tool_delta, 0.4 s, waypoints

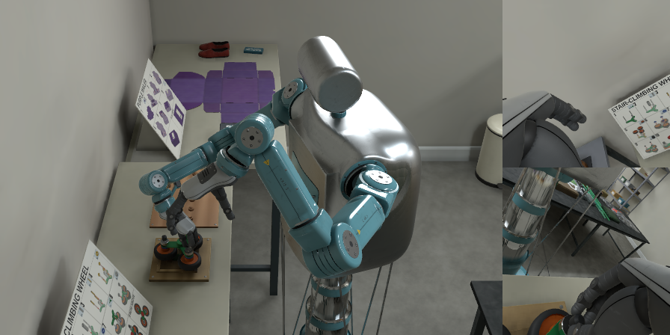R -186 1341 1493, 7 100 1, 70 -4 -71, 6, tips 15 35 124, 24 58 125, 6 55 125. L -95 845 1016, 0 100 0, 96 0 29, 96, tips 15 12 123, 21 -106 124, 4 -106 125. Base. Camera 1437, 0 58 82, 100 0 0

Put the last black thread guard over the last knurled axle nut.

R500500498500500500505t500497500i500503500m500503500 L501500500 B500500500
